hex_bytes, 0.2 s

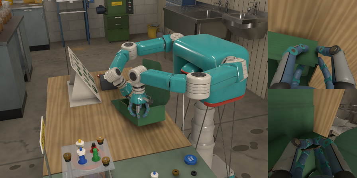R -9 716 1370, 57 81 14, 79 -49 -38, 0, tips 0 -7 121, 8 0 123, 0 6 122, -7 0 122. L 3 671 1126, 0 100 0, -14 0 -99, 33, tips 0 20 122, 21 0 125, 0 -27 123, -23 0 123. Base. Camera 777, -1 43 90, 100 3 0

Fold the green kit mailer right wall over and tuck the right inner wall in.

800800800800800800FFF80080080080080080080080080080080080087F79E7F77EF808891E738007467A276D80076C800915778902800777800800800
